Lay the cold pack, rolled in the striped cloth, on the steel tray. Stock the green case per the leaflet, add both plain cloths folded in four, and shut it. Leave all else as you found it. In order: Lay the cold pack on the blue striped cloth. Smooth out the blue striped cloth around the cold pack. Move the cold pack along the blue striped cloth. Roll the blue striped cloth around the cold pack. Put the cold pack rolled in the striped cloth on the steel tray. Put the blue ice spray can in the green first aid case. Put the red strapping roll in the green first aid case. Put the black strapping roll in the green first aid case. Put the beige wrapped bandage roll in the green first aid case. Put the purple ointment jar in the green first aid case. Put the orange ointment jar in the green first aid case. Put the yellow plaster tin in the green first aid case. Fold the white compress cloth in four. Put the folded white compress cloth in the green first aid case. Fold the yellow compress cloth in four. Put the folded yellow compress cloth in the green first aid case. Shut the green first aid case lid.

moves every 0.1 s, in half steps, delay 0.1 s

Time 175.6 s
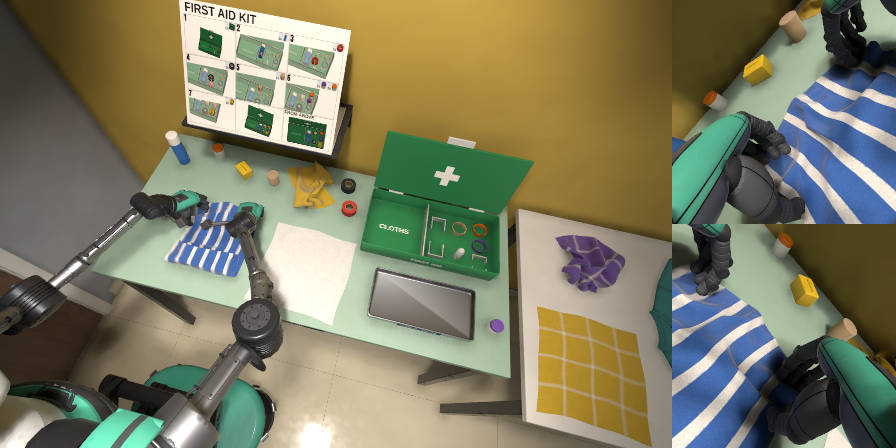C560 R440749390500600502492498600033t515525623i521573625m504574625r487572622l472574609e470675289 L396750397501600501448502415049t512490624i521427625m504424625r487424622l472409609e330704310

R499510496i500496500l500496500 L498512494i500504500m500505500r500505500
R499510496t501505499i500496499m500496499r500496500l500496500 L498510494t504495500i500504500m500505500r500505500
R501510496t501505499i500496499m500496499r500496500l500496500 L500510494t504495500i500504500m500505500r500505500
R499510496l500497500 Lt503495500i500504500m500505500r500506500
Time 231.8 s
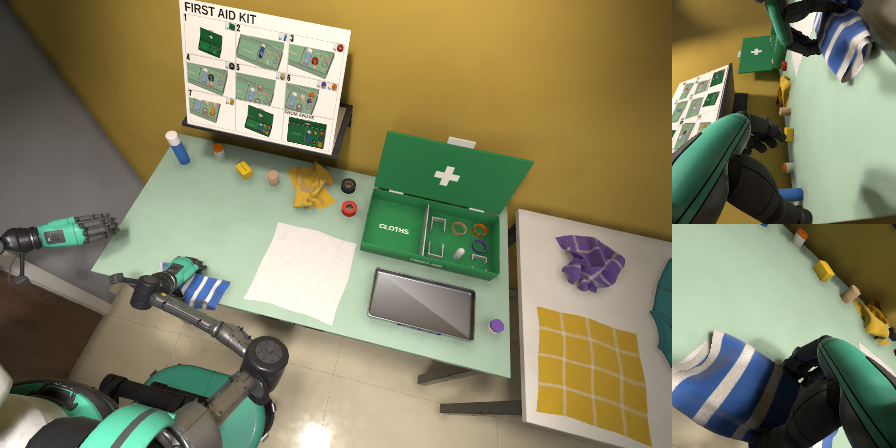C560 R400744340500600500523500597059t517498624i521571626m504572626r487571622l472589609e470699274 L340720366517571569402518506083t515503625i521404626m504404625r487404622l472404607e256659278

R503468501 L498498492502506506500
R504460501 L498498488503508510500
R509458501 L498498488502510512500
R511464503 L498500492502512512500
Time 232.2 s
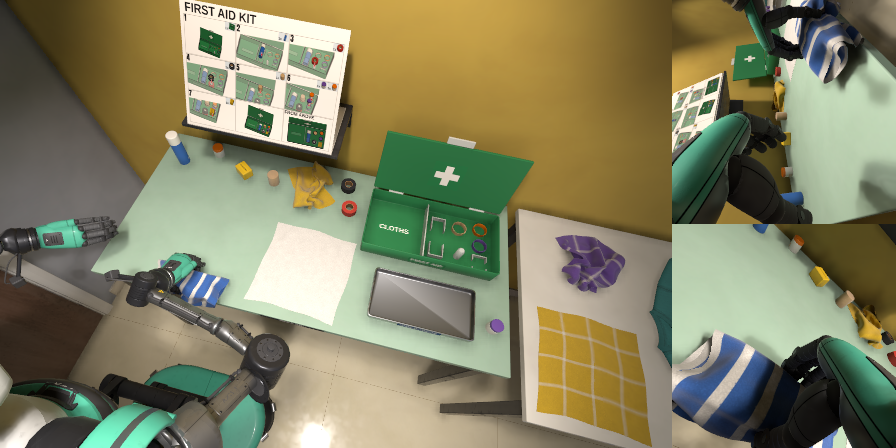C560 R401737340500600500523500597059t517498624i521571626m504572626r487571622l472589609e471697275 L340720364516571569401511512083t515503625i521404626m504404625r487404622l472404607e256660277

R511472503 L499500496504512511500
R513478506 L501500497503512510500
R515482508 L504498499503510510500
R518484511 L504500499501510510500
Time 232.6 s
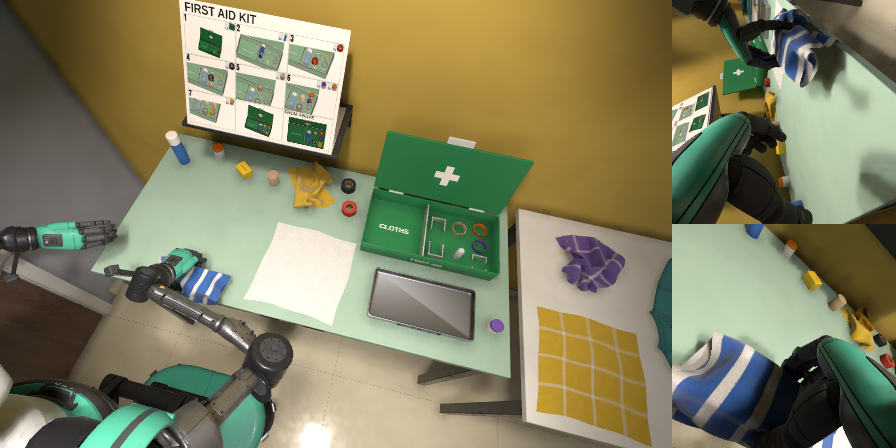C560 R404732341500600500523500597059t517498624i521571626m504572626r487571622l472589609e473696276 L340720363517570569402503520083t515503625i521404626m504404625r487404622l472404607e256659278

R523486518 L508502499501510510500
R526488521 L509502501503510510500
R529490524 L511504501503510510500e508480525
R530490528 L513506502501510510500e509474529
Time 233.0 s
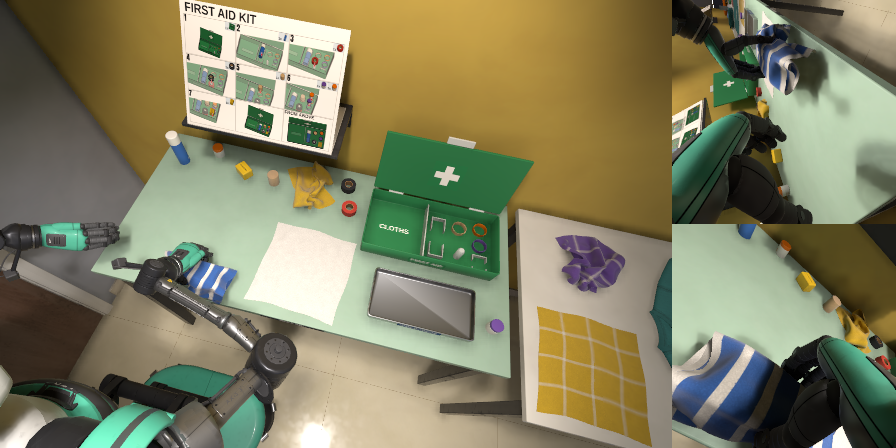C560 R408730345500600500523500597059t517498624i521571626m504571626r487571622l472589609e474694275 L341721364517570569404497527083t515503625i521404626m504404625r487404622l472404607e257657281

R533492531 L514506504502510512500e513474532
R536496532 L514508504503510510500e512478530
R528496527 L512504504502508508500
R518496515 L509502503
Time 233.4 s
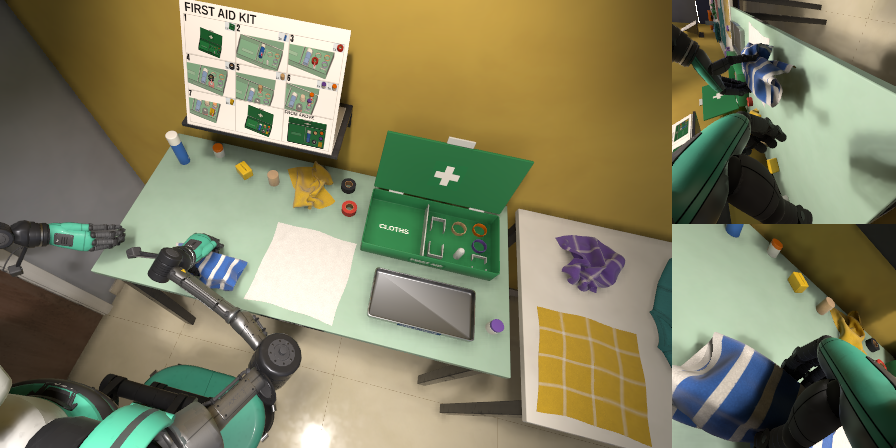C560 R416729352500600500523500597059t517498624i521571626m504571626r487571622l472589609e477691275 L345722365517571569407489534083t515503625i521404626m504404625r487404622l472404607e260651288

R508498506 L504500501501502502500
hold
hold
hold
